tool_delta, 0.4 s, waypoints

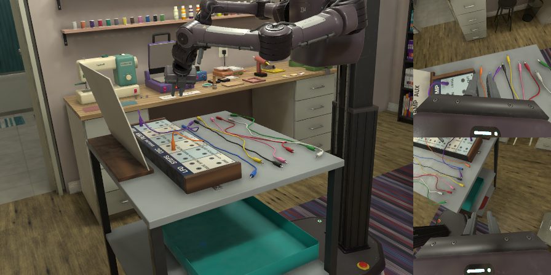R -67 284 1871, -21 83 -52, -84 11 53, 22. L -134 334 1469, -24 78 57, 97 14 22, 20. Base. Camera 491, -2 33 94, 100 6 0

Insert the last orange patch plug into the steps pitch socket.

R500501500500500500500 L467504585499501501500
